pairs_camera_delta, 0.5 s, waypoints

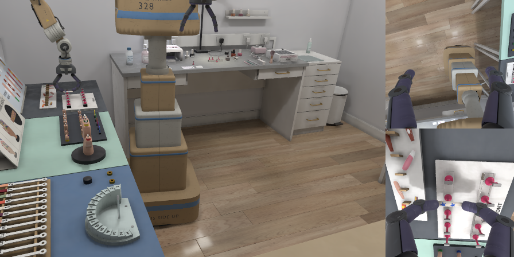R -639 -188 1710, -8 90 43, 93 -8 35, 37, tips 0 -26 130, 0 27 131. L 27 -421 1405, -5 90 43, -98 4 -19, 126, tips 0 75 146, 0 -74 147. Base. Camera 1412, 5 -90 -43

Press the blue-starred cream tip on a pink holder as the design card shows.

R: position x=+0 y=+1 z=+1 rotation rx=-0.2 ry=+0.8 rz=-0.2 grip=+10 thumb thumb_x=+0 thumb_y=-6 thumb_z=+1 index index_x=+0 index_y=+5 index_z=+1 | L: position x=+0 y=+0 z=+0 rotation rx=-0.1 ry=+0.0 rz=+0.1 | base forward=+0 left=+0 turn_left=+0.1
